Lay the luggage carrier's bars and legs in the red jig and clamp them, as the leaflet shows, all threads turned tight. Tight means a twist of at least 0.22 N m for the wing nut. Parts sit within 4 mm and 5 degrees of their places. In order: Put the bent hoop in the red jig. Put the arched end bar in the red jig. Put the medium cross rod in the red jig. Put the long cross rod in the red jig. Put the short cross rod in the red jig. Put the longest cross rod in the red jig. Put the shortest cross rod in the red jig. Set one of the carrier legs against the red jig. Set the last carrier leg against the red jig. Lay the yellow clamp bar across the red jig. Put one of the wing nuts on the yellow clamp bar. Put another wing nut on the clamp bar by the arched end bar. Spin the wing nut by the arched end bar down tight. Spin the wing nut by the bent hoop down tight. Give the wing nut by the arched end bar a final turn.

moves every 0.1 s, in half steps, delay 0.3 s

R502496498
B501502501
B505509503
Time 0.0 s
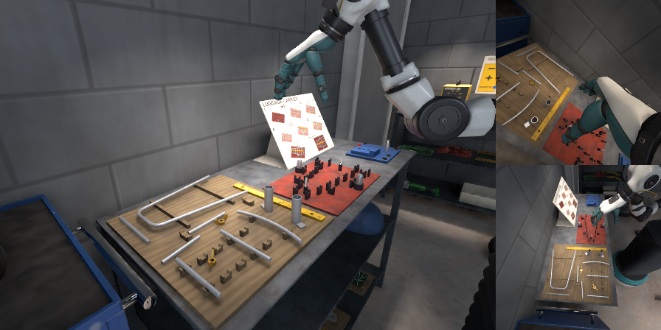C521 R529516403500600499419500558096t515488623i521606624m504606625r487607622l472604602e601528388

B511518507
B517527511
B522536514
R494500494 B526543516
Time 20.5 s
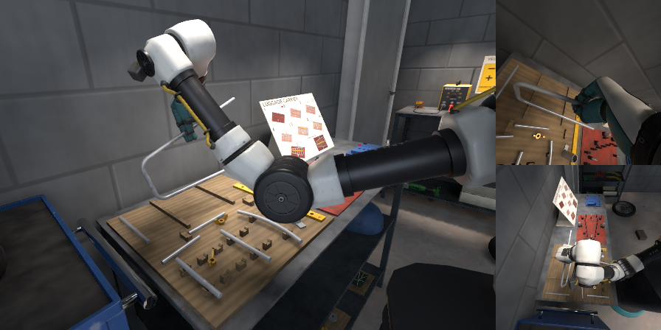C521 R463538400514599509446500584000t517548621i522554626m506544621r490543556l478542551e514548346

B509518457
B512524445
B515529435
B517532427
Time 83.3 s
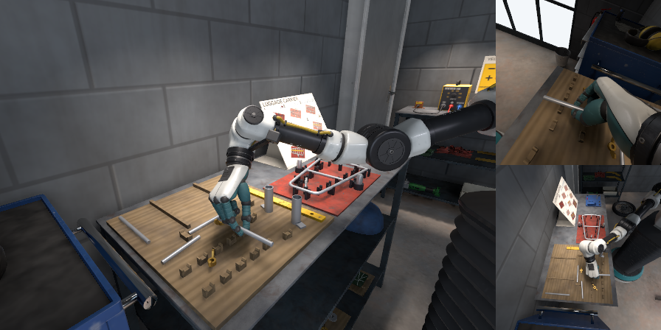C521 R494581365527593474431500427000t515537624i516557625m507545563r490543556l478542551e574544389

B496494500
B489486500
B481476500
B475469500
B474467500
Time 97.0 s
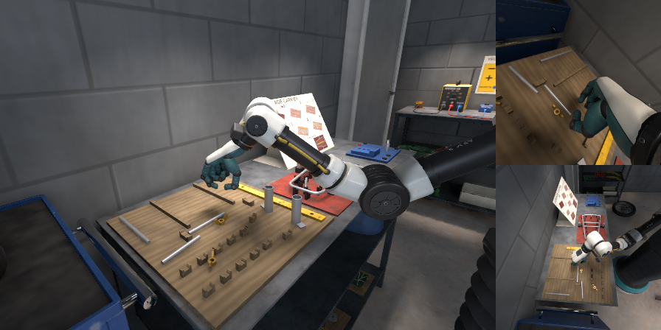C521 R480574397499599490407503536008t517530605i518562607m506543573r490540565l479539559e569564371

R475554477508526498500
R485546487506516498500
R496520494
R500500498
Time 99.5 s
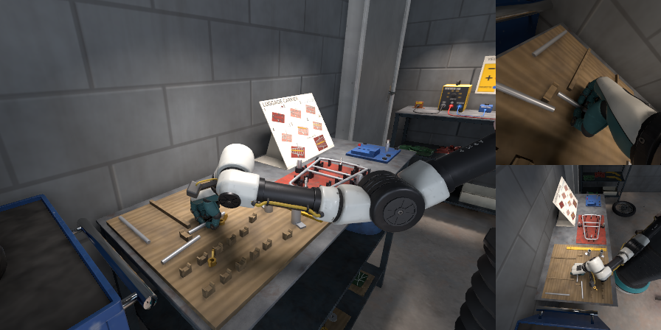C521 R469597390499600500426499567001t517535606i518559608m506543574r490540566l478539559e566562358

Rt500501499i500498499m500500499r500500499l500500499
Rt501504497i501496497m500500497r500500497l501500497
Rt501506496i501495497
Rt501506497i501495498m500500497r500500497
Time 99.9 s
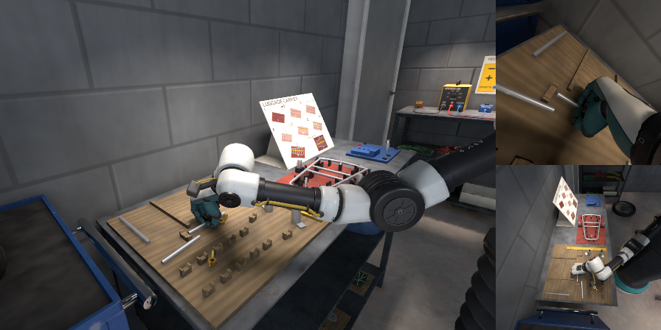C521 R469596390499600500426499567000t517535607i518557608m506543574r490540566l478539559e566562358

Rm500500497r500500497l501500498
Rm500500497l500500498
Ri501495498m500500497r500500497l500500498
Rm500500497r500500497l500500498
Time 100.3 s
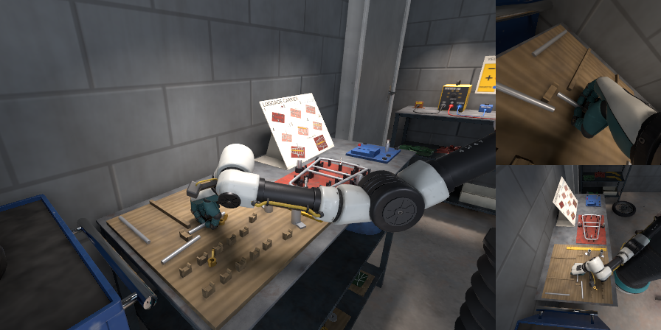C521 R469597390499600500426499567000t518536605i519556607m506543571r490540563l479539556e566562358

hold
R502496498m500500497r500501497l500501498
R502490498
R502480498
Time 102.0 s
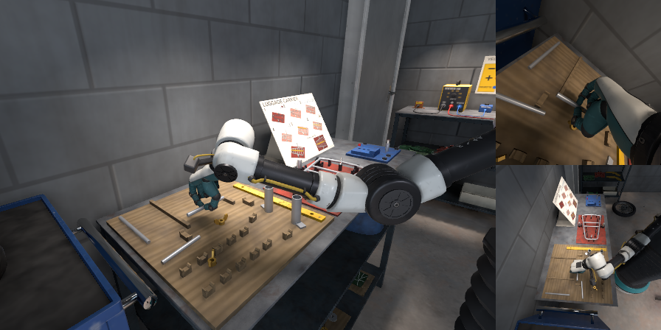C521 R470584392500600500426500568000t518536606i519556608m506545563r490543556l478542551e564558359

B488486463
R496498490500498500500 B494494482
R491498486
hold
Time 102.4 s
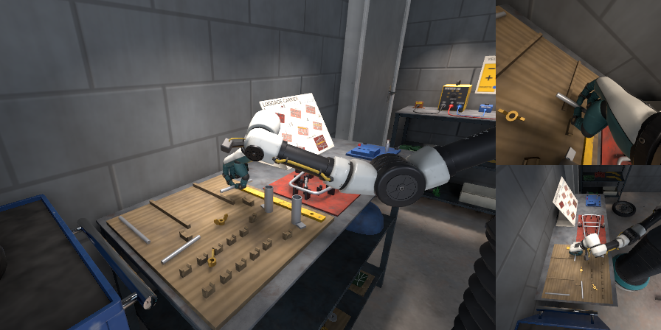C521 R491583422499600500436500577000t518536606i519556608m506545563r490543556l478542551e579558376

hold
hold
hold
hold
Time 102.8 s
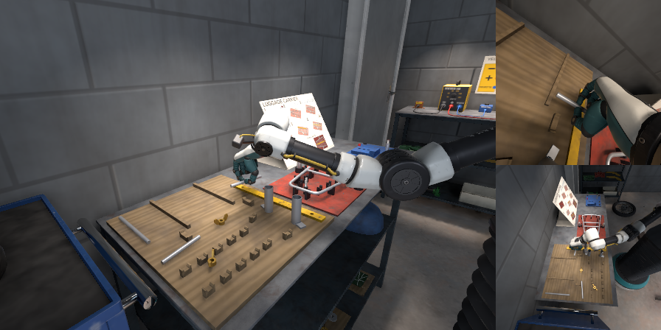C521 R494584427500600500438500578000t518536606i519556608m506545563r490543556l478542551e582557379

hold
hold
R514490507500484500500
R529484519502468500500
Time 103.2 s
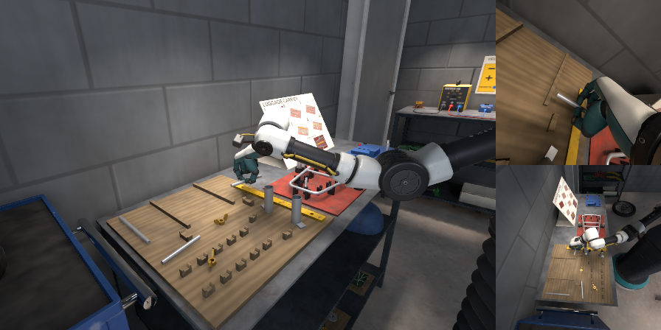C521 R495584428499600500438500578000t518536606i519556608m506545563r490543556l478542551e582558380

R539482526502458500500
R537480524500458500500
R535480524500458500500
R535480522500458498500
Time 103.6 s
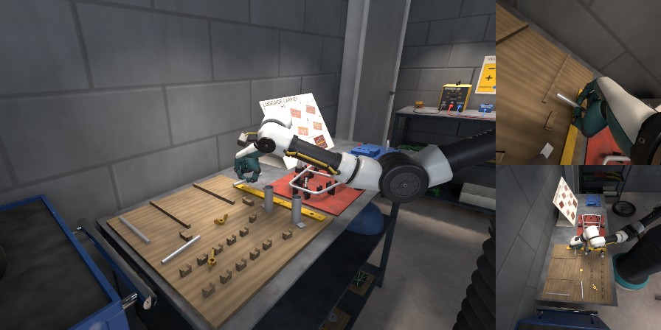C521 R497583429500600500431499572000t518536606i519556608m506545563r490543556l478542551e584561382

R537482522502458498500
R539484520502458500500t501505498i501494496
R543486520500458500500
R545488518500458500500
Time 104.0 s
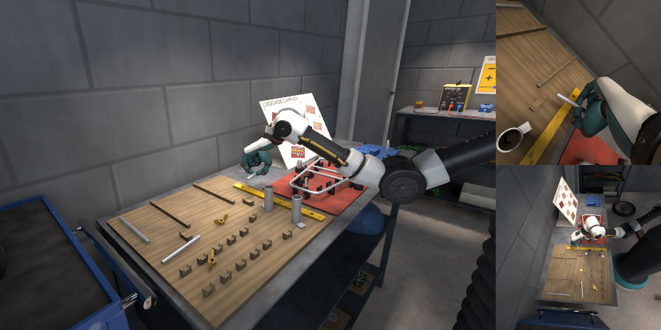C521 R504580434500600501413499550000t518536606i519556608m506545563r490543556l478542551e590565390

R547488518500458500500
R551490516500458500500
R553492514500458500500
R557496511500458500500
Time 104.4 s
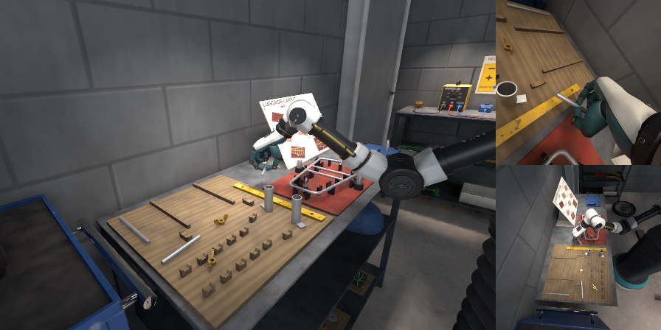C521 R511578438500600502404500527000t518536606i520555608m506545563r490543556l478542551e596567400

R561498511500458500500
R564500509500458498500
R566502507500458500500
R568504505500458500500
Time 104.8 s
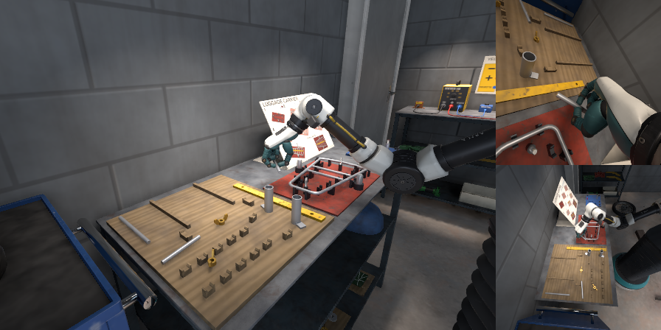C521 R520577441499600502400499498000t518536606i520555608m506545563r490543556l478542551e606569410

R570506505500458500500
R572506505500458500500
R574508504500458500500
R574508504500458500500
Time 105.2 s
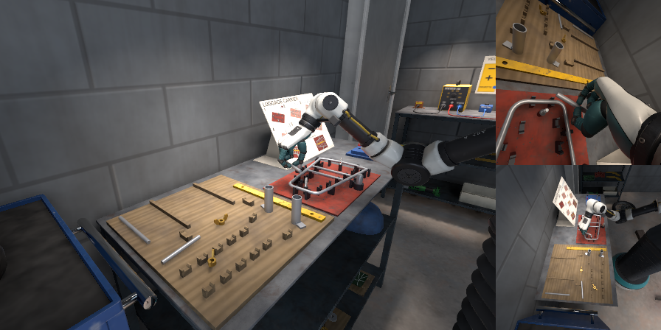C521 R534578444498600503406499466000t518536606i520555608m506545563r490543556l478542551e619568422

R572508505500460498500
R566506503500462500500
R544504502498476500500
R522500501498488500500
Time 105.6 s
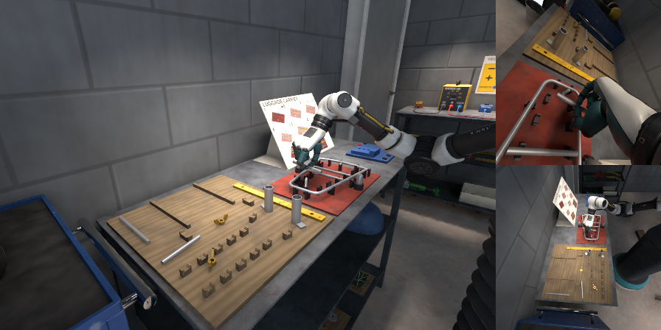C521 R548580445497600503419500441000t518536606i520555608m506545563r490543556l478542551e634564432

hold
hold
R502510498502502500500
R504526500502504502500
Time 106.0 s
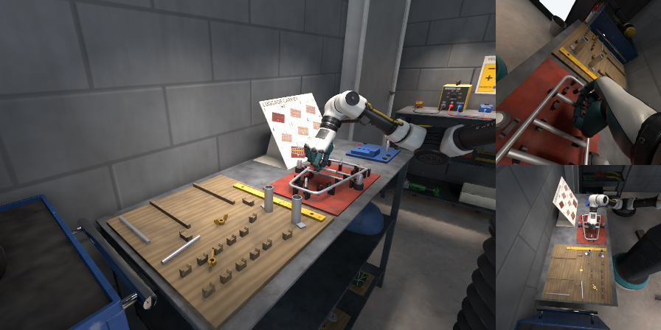C521 R557582446497600503431500427000t518536606i520555608m506545563r490543556l478542551e643559437

R506536502504506502500
R504534502504506504500
R502526500
R502518498
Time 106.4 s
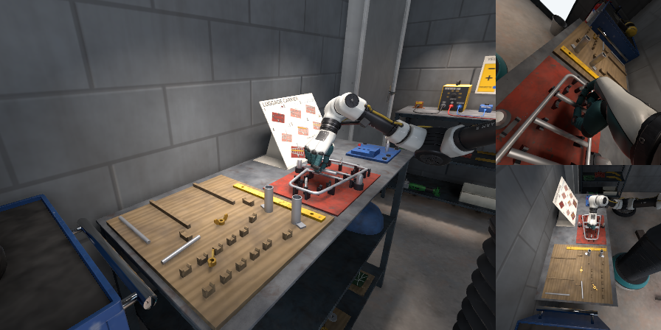C521 R557584446497600503431500428000t518536606i520555608m506545563r490543556l478542551e644560436

R502514498
R502512498t501504499i500495497
R502506498t500501500i500498499
Rt500499500i500501500
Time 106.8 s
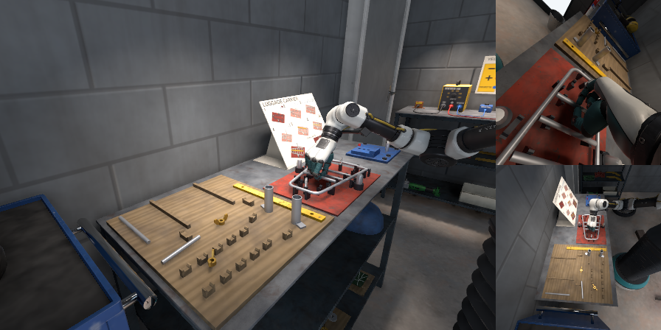C521 R558590446495600505429500429000t518536606i520555608m506545563r490543556l478542551e647562436

Rt500496500i500503500
Rt500494500i500505500
Rt500493501i499507500m500499505r500498504l500498503
Rt500498500m500498507r500499504l500499503
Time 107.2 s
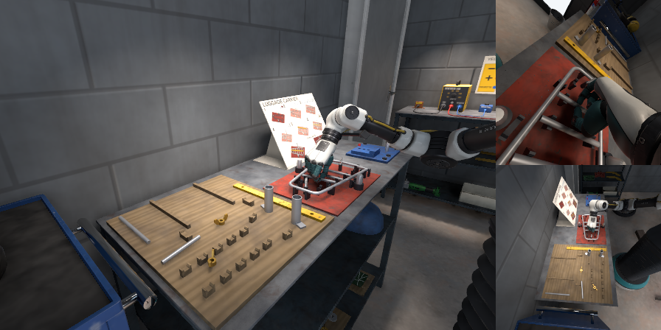C521 R558592446495600505429500429000t518536606i519556608m506545563r490543556l478542551e647562435

Ri499503500m500499508r500498507l501498506
Ri499500500m500500506l501499502
Rm500500505r500500504l501498504
Rr500500502
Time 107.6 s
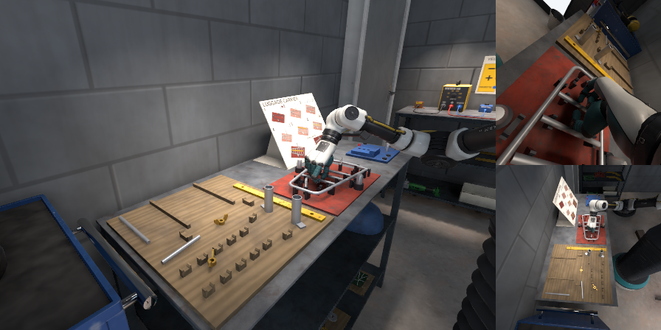C521 R558593446495600505429500430008t518530606i519563608m506544567r490541559l478541553e647563435

Rr500500502l500500503
Rl500500502
Rr500500502
R500486498
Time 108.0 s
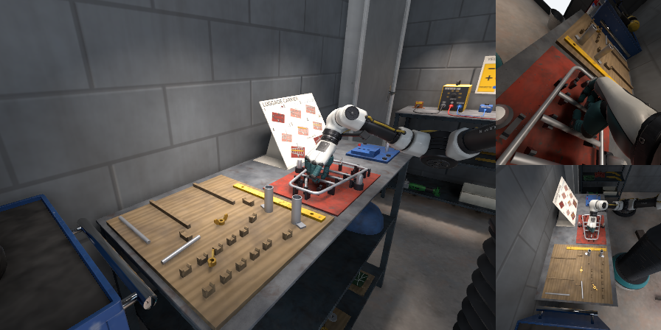C521 R558593447495600505429500429008t518531606i518564608m506544573r490541564l479539557e647563435

R500466498
R500446498
R502430496
R502440496
R502462498
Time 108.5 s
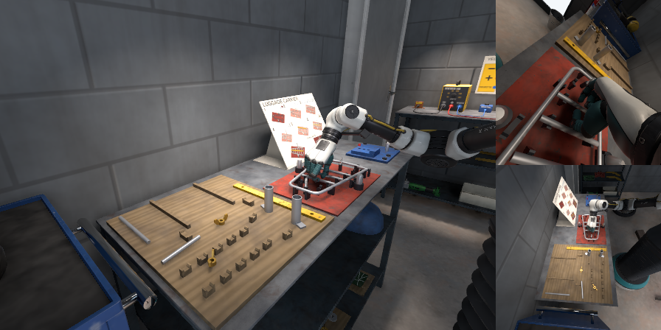C521 R558590447495600505429500429007t518531606i518564608m506543574r490541566l478539559e647562436

hold
hold
hold
hold
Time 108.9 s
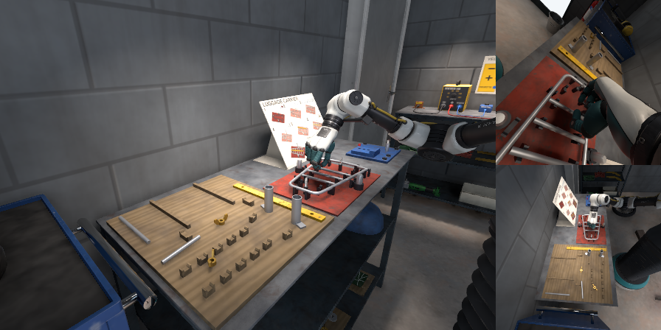C521 R558581446495600505429500430007t518531606i518564608m506543574r490541566l478539559e646558438

B504502500
B511506500
B520510501
B527514502
B534518502
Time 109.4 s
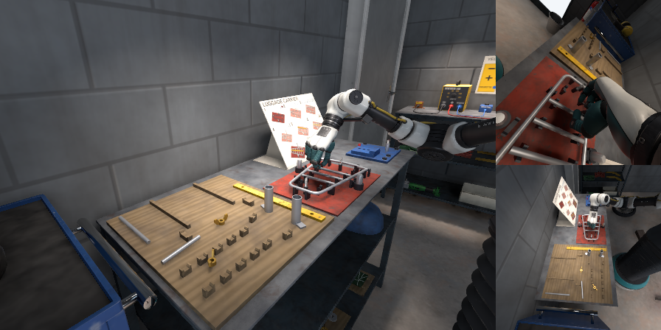C521 R557580446495600505429500429007t518531606i518564608m506543574r490541566l478539559e645557438

B540521502
B545524503
B548525503
B550526503
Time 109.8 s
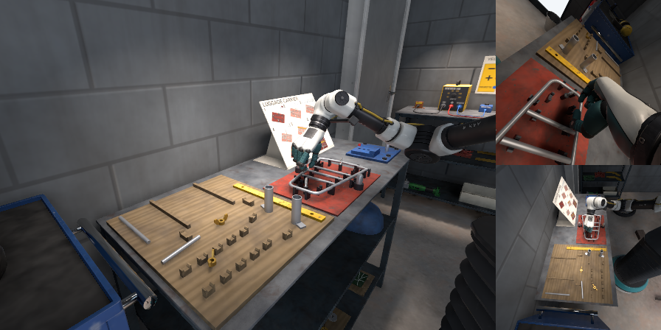C521 R543580442495600505429500429007t518531606i518564608m506543574r490541566l478539559e633558435

B551527503
B550527503
B548525503
B544523503
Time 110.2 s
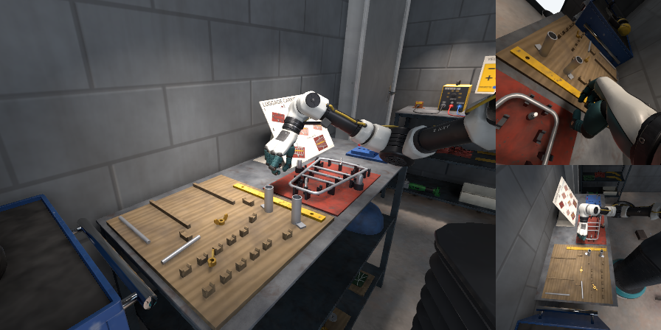C521 R520580436495600505430500429007t518531606i518564608m506543574r490541566l478539559e611557430

B539521502
B534518502
B526514502
B519510501
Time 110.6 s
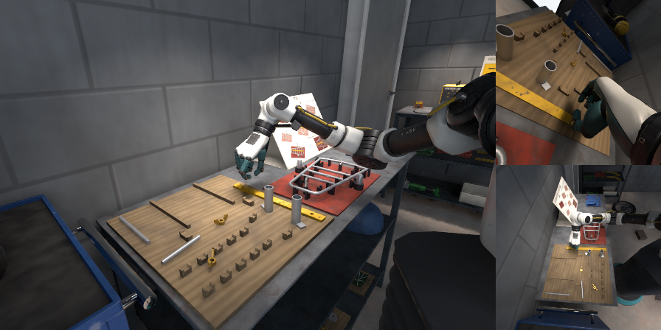C521 R498580429495600505431500428007t518531606i518564608m506543574r490541566l478539559e589557424

B511505500
hold
hold
hold
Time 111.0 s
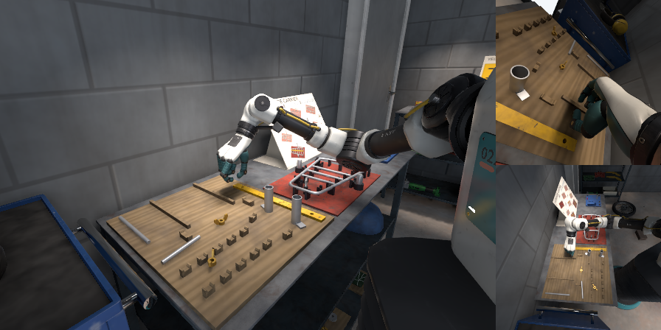C521 R486580426495600505431500428007t518531606i518564608m506543574r490541566l478539559e576557420

hold
hold
hold
hold
